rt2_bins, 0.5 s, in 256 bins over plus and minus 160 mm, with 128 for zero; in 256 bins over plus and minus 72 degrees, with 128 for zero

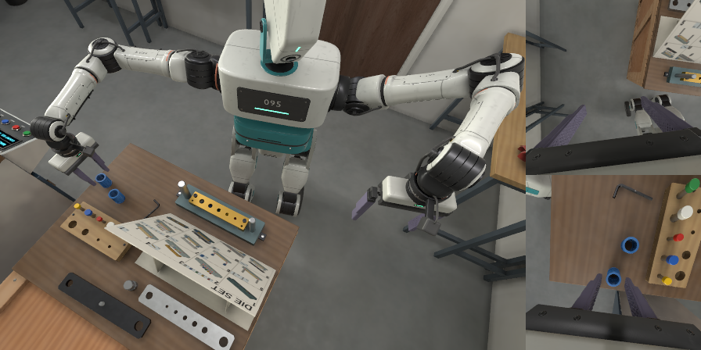R 348 -573 67, 0 0 -100, 96 -28 0, 54. L 407 330 298, 0 0 -100, 0 -100 0, 128. Base. Camera 678 58 910, -47 -6 -88, -19 98 4

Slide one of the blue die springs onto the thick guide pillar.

0 128 128 103 128 128 128 148 128 128 128 128 128 128 0 128 128 128
